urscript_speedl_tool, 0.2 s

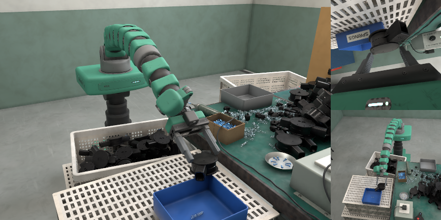R 99 405 644, 40 49 -77, 88 0 47, 74. Camera 473, 0 40 92, 100 0 0

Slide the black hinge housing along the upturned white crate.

speedl(in_tool([0.007, -0.004, -0.028, -0.08, 0.05, -0.05]), a=5)
rq_move(107)
